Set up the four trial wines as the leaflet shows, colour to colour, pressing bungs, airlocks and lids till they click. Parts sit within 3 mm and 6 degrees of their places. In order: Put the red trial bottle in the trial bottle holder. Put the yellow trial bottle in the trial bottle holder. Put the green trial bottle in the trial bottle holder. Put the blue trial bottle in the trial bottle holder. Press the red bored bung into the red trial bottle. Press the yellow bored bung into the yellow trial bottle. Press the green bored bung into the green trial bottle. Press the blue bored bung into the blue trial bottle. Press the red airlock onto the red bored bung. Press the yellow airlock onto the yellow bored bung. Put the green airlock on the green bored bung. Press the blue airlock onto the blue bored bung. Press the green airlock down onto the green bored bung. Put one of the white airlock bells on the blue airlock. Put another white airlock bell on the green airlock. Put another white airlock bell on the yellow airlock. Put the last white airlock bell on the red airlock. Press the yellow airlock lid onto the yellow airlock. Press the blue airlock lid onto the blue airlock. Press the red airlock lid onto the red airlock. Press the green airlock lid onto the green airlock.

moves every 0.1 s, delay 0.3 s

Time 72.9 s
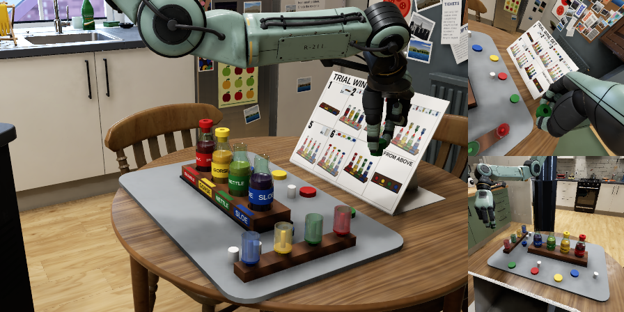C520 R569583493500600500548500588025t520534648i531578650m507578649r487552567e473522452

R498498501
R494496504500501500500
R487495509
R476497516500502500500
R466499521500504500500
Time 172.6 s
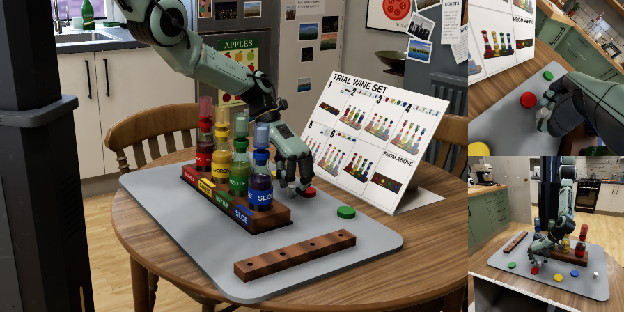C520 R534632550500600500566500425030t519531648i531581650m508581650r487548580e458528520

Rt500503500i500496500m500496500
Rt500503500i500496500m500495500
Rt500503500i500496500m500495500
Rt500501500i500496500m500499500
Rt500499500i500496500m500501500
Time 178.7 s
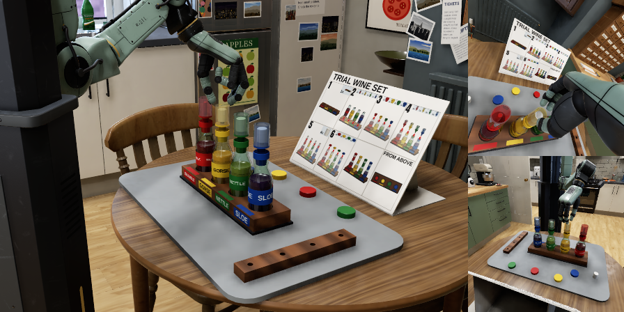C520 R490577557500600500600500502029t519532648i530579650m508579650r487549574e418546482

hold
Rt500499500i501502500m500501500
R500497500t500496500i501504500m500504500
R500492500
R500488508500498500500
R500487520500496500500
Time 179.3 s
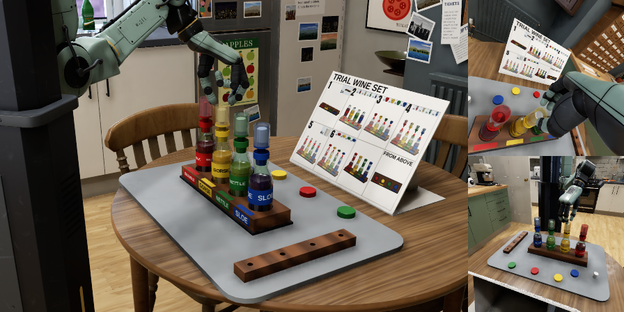C520 R490577557500600500600500502029t519532648i531580650m508580650r487549580e418546482

R500491533500494500500
R499496544500492500500
R499499550500491501500
R500501552500490501500
R500504551501490500500
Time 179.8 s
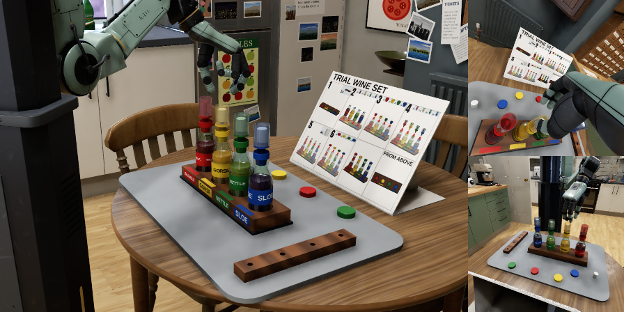C520 R490572568501600500600499509036t519529648i531583650m508584650r487549580e423545492

R499508549501490500500
R499515547501491500500
R500524543501492500500
R500533535501493500500
R500541526502495499500
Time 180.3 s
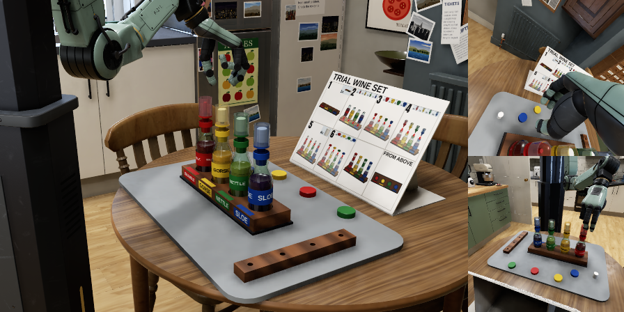C520 R490574593500600499597501525036t519529648i531583650m508584650r487549580e428542507

R500547516502497499500
R499550508
R500547503
R500541500
R500531499501500500500
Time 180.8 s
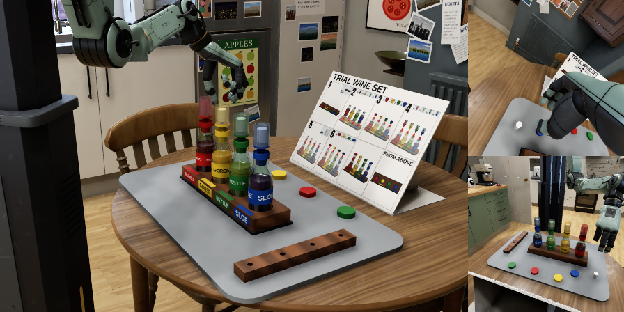C520 R490593611500600499593500536036t519529648i531583650m508584650r487549580e431539516

R500520498
R501510498
R500504499
hold
hold
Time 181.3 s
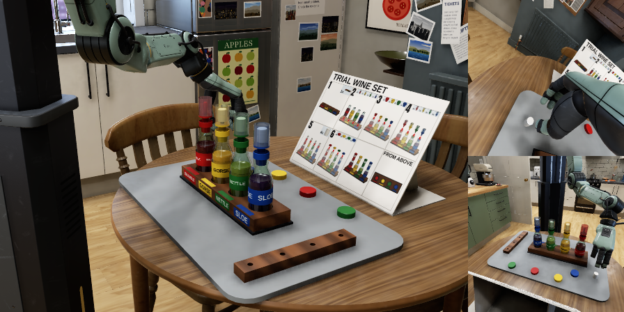C520 R489613612500600500593500536036t519529648i531583650m508584650r487549580e432538518

hold
R500503499
R500510499e500509499
R500518500e500518499
R500521500e500522499
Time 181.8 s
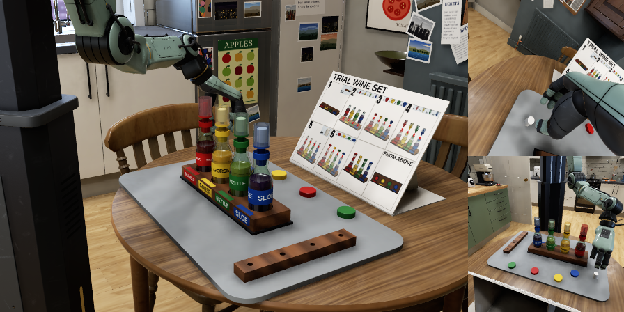C520 R489614612500600500593500536036t519529648i531583650m508584650r487549580e432538518

R500518500e500521499
R500513500e500516499
hold
hold
hold
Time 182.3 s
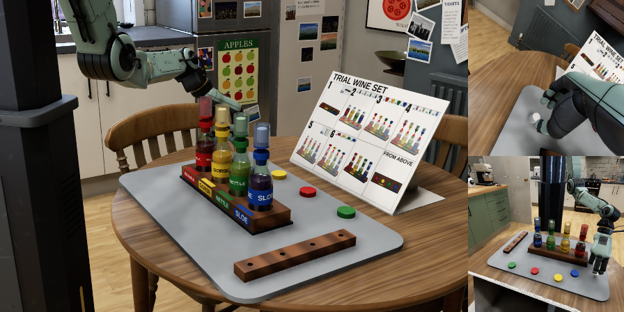C520 R489623611500600500593500536036t519529648i531583650m508584650r487549580e432548518

hold
R500506500t500501500m500499500
R501513500
R501518499t500504500i499499500m500498500r500500499
R500518500t500500501r500499500
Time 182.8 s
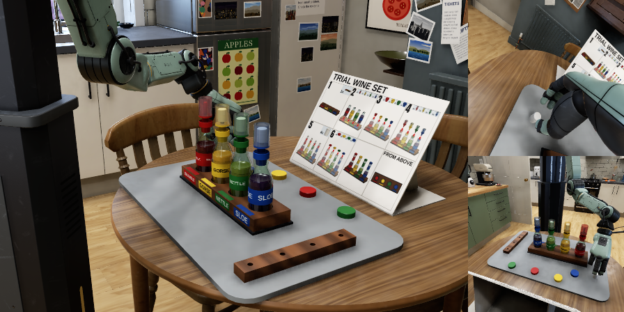C520 R490623612500600500593500536036t519529648i531583650m508584650r487549580e432548518

R500514500i499500500
R500508500t500503499i500498500m500498499r500500499
R500504500t500502500i501500500m500499500r500501500
Rt500503499
Rt500505500i500499500m500498500r500500499
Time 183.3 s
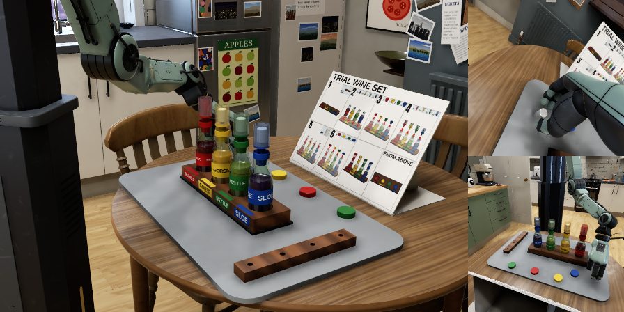C520 R490632611500600500593500536033t519530649i530582650m508582650r487548580e433547521

Rt500499500m501500500r500500501
Rt500499500i500499500m500499500
Rt500501500i500497500m500496500r500500501
Rt500504500i500496500
Rm500495500
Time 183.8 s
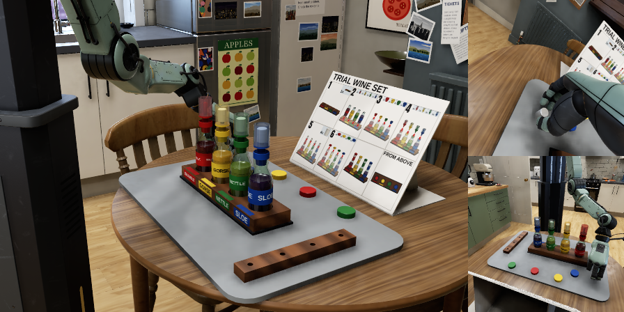C520 R490632612500600500593500536027t519534648i531581650m508580650r487549579e433547521

Rt500503500i500496500m500496500
Rt500503500i500496500m500496500
Rt500503500i500496500m500495500
Rt500503500i500496500m500495500
Rt500499500i500496500m500501500
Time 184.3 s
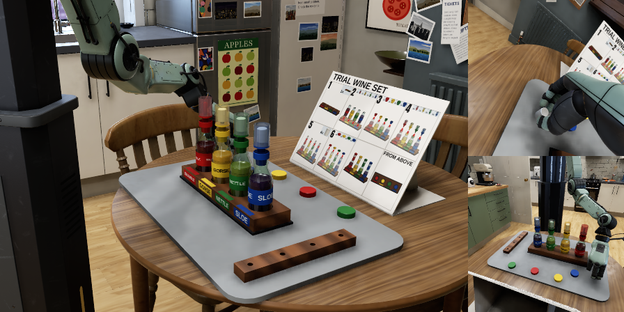C520 R490632612500600500593500536019t520537648i531576650m508574650r487549580e433547521

Ri500495500
Rt500504499i499500500m500497499
Rt501509498i499499499m500495499r500500497
R500499500t501508498i499500499r500500496
R500495499t501508498i500498499
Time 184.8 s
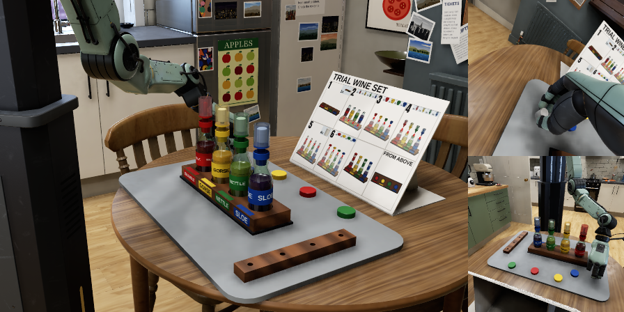C520 R490632612500600500593500536017t519536649i531571650m508573650r487549580e433547521

R500488499i500497499m500496498r500500497
R500475500r500500497
R500463501m500495498r500500497
R500454500t500508498r500500497
R500450499500499500500t500509498i499496499r500501497
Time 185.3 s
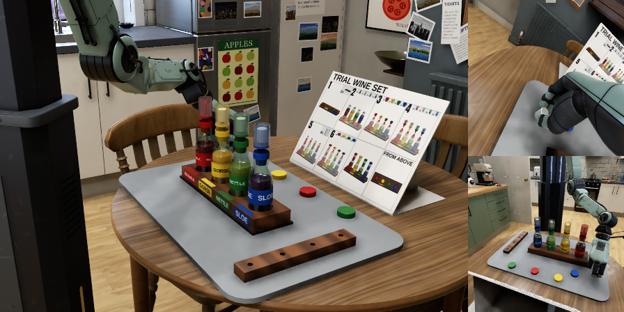C520 R490629611500600500593500536014t520539648i531572650m508571650r487549575e432547520

R499447497500497500500t500510498m499494498r500501497
R498446493499495500500r500501497
R496448487499492501500r500501497
R495450483499489501500
R493456478499485500500
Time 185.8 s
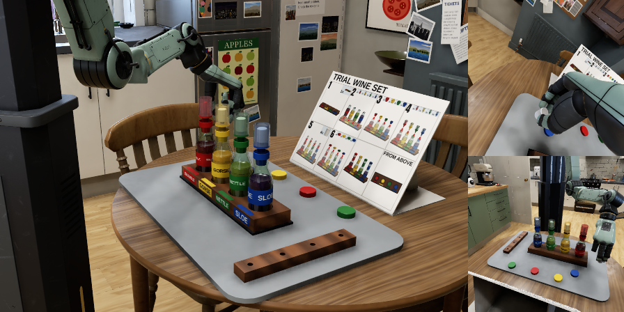C520 R489599610501600501592499540013t520539649i531572650m508571650r487550570e430550514

R492462474499483500500t500509497r500501499
R491470472499482501500
R492476472500481501500
R492480472500481500500
R491483472499482500500
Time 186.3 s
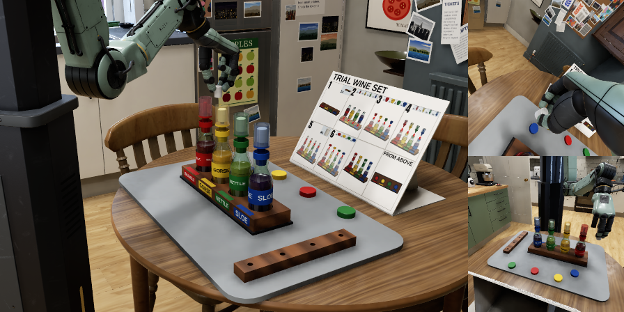C520 R486578599501600501579499561013t520539649i531572650m508571650r487551568e429552506

R491485473499482501500
R492488473499482501500
R493496476499484500500
R494504481500487500500
R496510488500492501500
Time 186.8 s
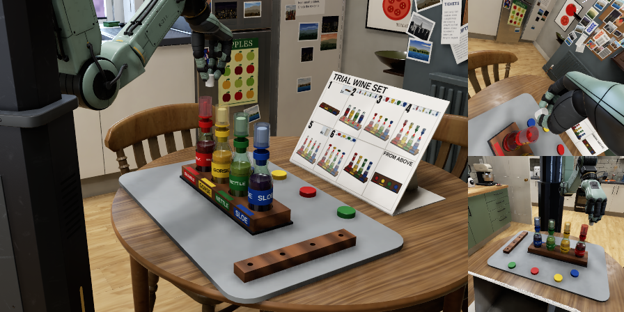C520 R480567582500600501551499586013t520539648i531572650m508571650r487551567e426555494

R499511496
R500508500
hold
R500500500499500500500
hold
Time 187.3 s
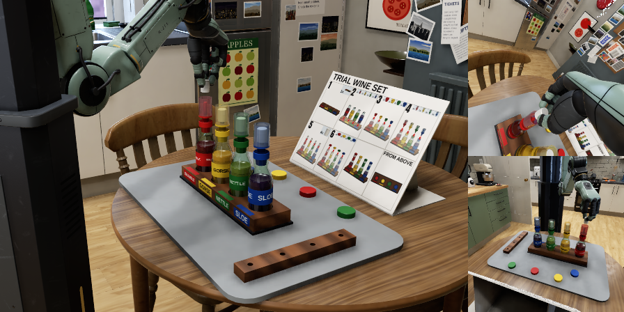C520 R479571577500600501540499592013t520539648i531572650m508571650r487551567e423556489

hold
R500503499
R500506499
R500509499
R500510499
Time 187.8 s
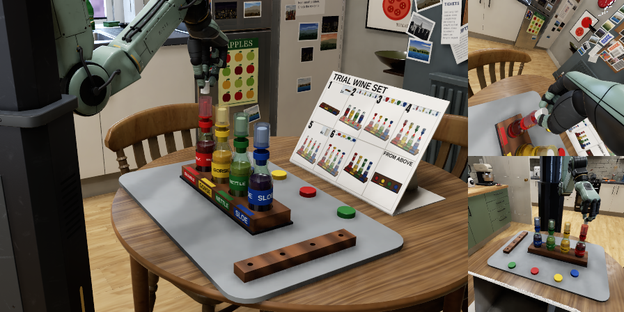C520 R479571577500600500540500592013t520539648i531572650m508571650r487551567e424556489

R500510500
R500509500
R500505500
R500502500
R500501500
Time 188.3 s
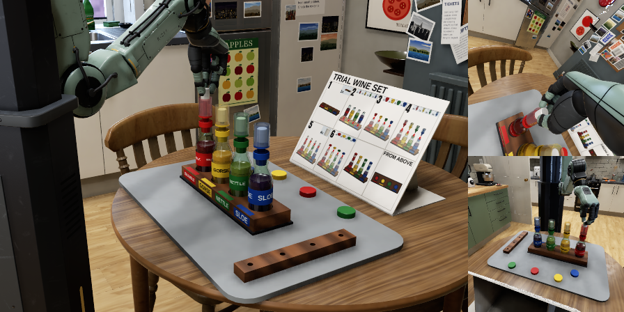C520 R479576576500600500540500592013t520539648i531572650m508571650r487551567e422556487

Rt499509498m500494497
hold
hold
Rt500505499i500498500m500497499
Rt501500500i500501500m500500501
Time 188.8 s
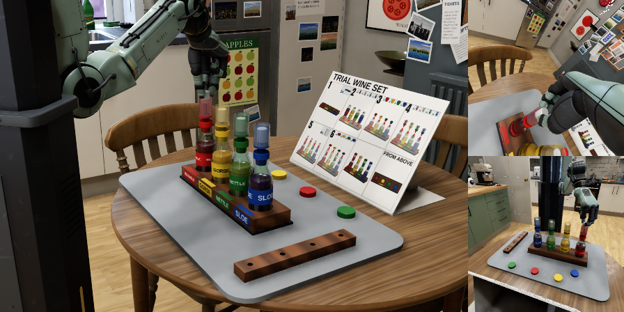C520 R479578576500600500540500592013t519539649i530572650m508571650r487551567e422556486

Rm500501500
Rt500500499i500501500m500501500
Rt500499499i500501500m500501499
Ri500502500m500501500
Rt500495500i500506500m500505500r500500501
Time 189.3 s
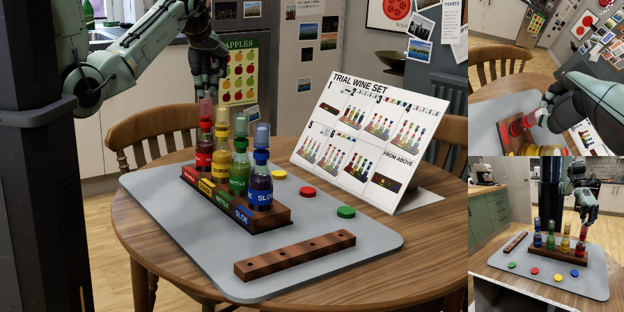C520 R479578576500600500540500592016t520538649i531573650m508572650r487551567e422556486

Rt500494501m500507500r500498506
Rt500496501
Rt500499500r500499506
Rr500499506
Rr500499506
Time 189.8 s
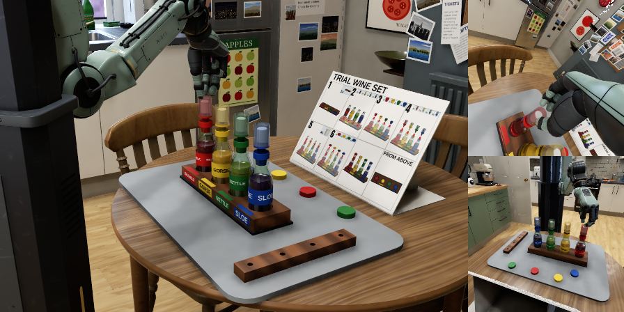C520 R479578576500600500540500592027t520533649i531579650m508578650r487550571e422556486

hold
hold
R500495500t500496500i500504500m500503500r500500501
R502490500t500493500i500507500m500507500
R514490502500498500500t500490500i500510500m500510500
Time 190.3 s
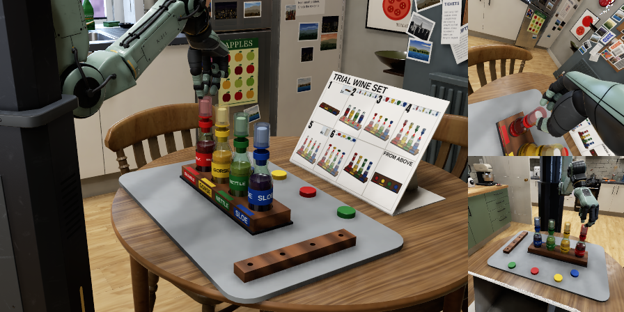C520 R479578576500600500540500592028t520533648i531579650m508580650r487548579e422556486

R527494504500495500500t500489500i500511500m500511500
R540502505500492501500i500508500
R548509506500490500500t500495500
R551512506500490500500
R549514506500490500500
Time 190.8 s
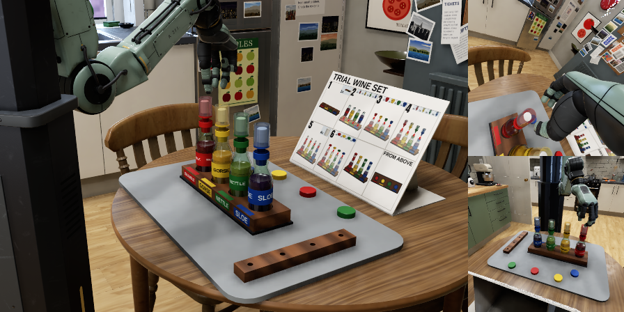C520 R489575578500600500533500594053t520520648i531592650m508593650r487548580e430555493

R547518505501491499500
R544524505501492499500
R539532505500493499500
R533539504500494499500
R524545503501495499500
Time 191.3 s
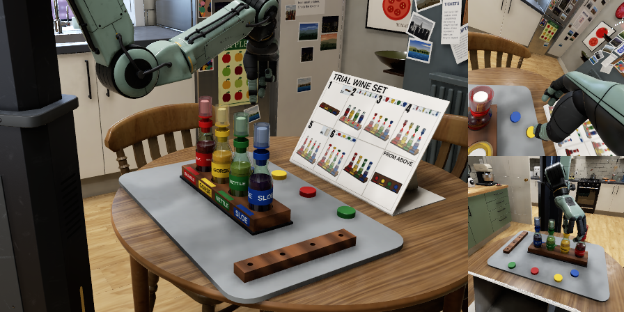C520 R514583581499600500516500599056t520518648i531594650m508594650r487548580e445550501

R516548502501497499500
R508551501500498499500
R503550501
R500546500
R499539500
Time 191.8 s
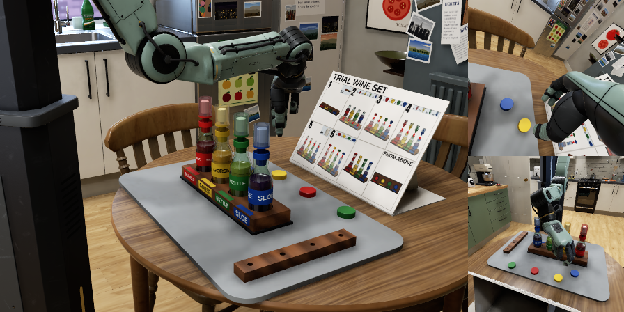C520 R528606582499600500507500600056t520518648i531594650m508594650r487548580e458544506

R498528500
R498517500
R498508500
hold
hold
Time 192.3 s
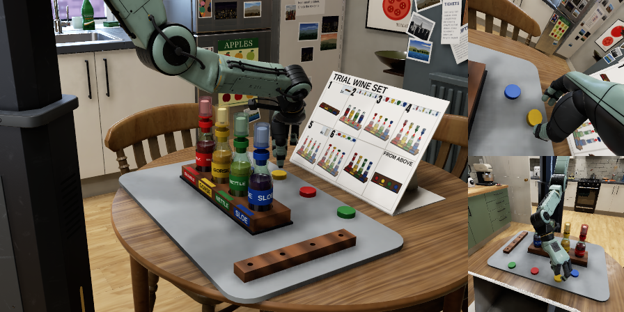C520 R529626582499600500506500600056t520518648i531594650m508594650r487548580e463540509

R500500500
R500501500t500503500i500498500m500498500
R500506500t500504500m500498499
R500512500t500508500i500497500m500496499r500500498
R500517500t500501500i500499500m500499500r500499500
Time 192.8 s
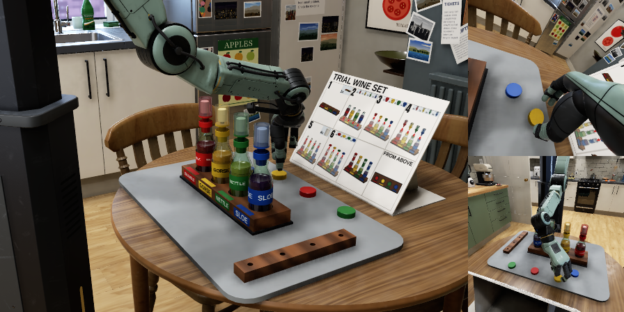C520 R529627583500600500506500600056t520518648i531594650m508594650r487548580e464540509

R500518500r500500501
R500514500t500497500r500500501
R500508500
R499504500
R500501500
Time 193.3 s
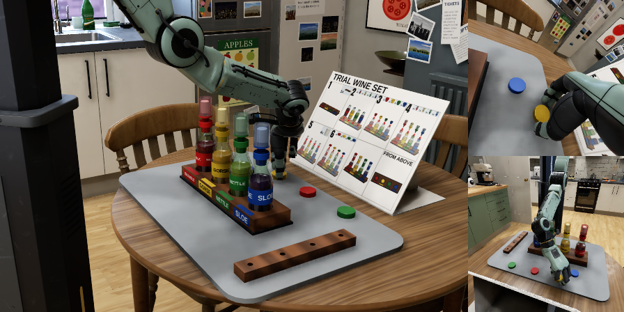C520 R529635583499600500506500600050t520522649i531591650m508591650r487548580e468536512

hold
hold
Rt500503500i500496500m500497500
Rt500505500i500495500m500495500
Ri500495500
Rt500504500i500495500m500495500
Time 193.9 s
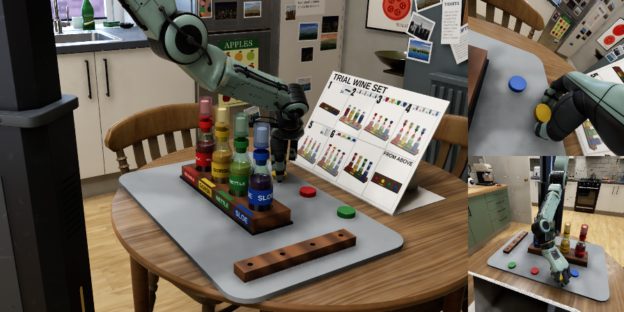C520 R529636583500600500506500600050t520522649i531591650m508591650r487548580e469536513

Rt500504500i500495500m500495500
Rt500504500i500494500m500495500
Rt500504500i500494500m500495500
Rt499500500i500494500m500500499
Rt501514497i499493498m500494498r500500498
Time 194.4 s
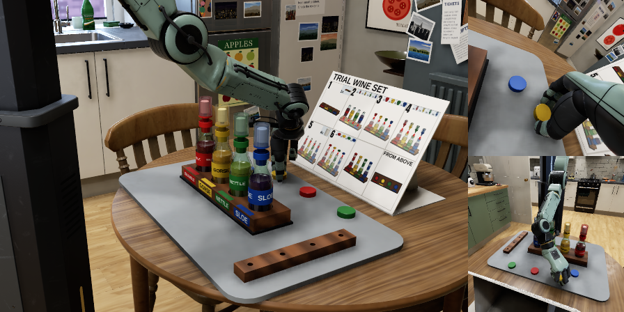C520 R529636583500600500506500600039t520526649i531584650m508584650r487548580e469536513

R499502499t502530492i498487496m500487495r500500496
Rt504542486i497481494m499481493
Rt504540486i497481494r500500496
R500499500t505540486i497479494m499481493r500500497
R500494501r500500497
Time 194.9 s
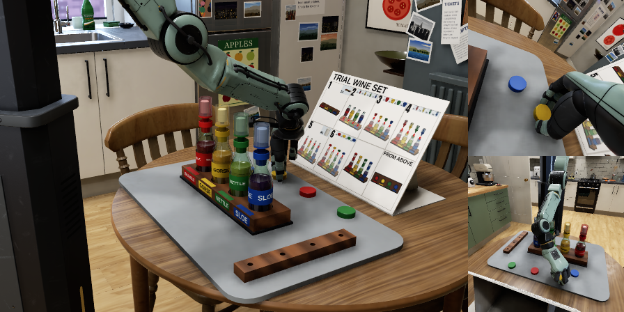C520 R529636582500600500506500600034t519528648i531581650m508581649r487548576e469536513

R500484501r500501497
R499473500
R499465499i497479493r500501497
R499458499
R499454499500501500500r500501497
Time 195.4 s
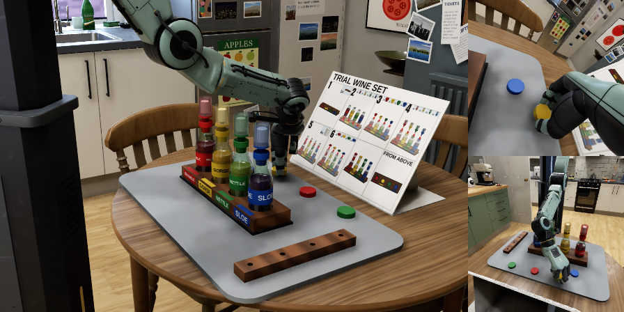C520 R529630583500600500506500600033t519529649i531581650m507581650r487549572e464540510

R497453498500503500500
R495453497500504501500
R490456494499507501500r500502499
R487458491499510501500
R483462489500513501500
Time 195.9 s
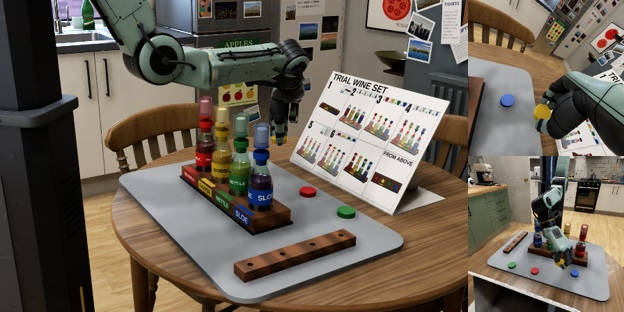C520 R527605582501600501510499599033t519529649i531581650m507581649r487550568e456545505

R480466487500516501500
R477471486499517501500
R477476486499517500500
R478481486500517500500
R477484486500518501500
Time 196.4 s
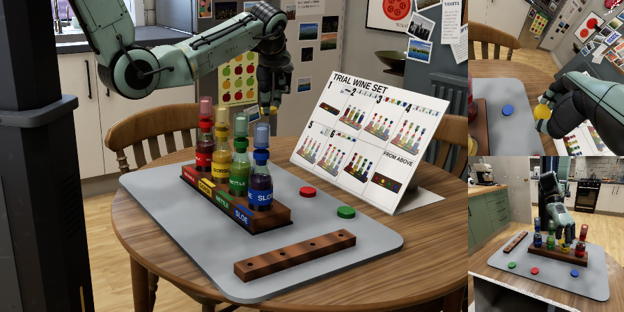C520 R519586576500600501532499595033t519529649i531581650m507581649r487552568e446550500

R477485485499518501500
R478487485499517500500
R478488486500517500500
R477489486500518501500
R477490486499517501500
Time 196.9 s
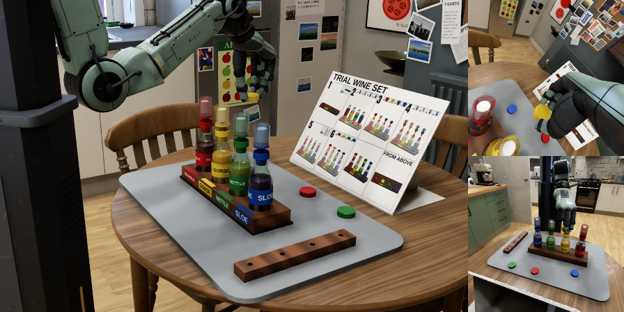C520 R506576567501600501564499577033t519529649i531581650m507581649r487552568e429555491

R477492486499517501500
R479497487499516500500
R482503488499514500500
R488509492499510501500
R495512497
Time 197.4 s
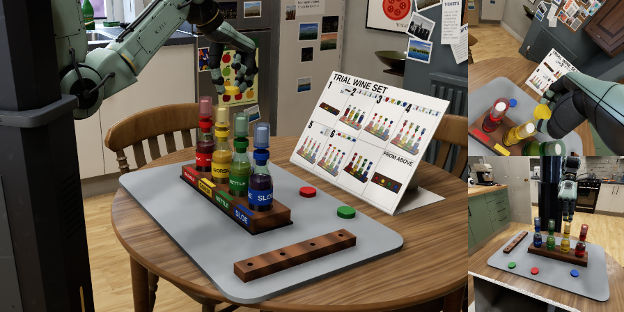C520 R493571560501600501585499552033t519529649i531581650m507581649r487552568e420556484

R499510500
hold
hold
hold
R498502498503500495500
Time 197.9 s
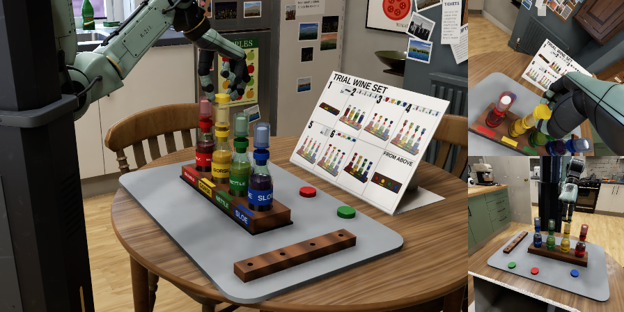C520 R490575557500600500590500544033t519529649i531581650m507581649r487552568e416556480

R497504497505500490500
R496505497505500490500
R497504498504500493500
R499504500
R502503502
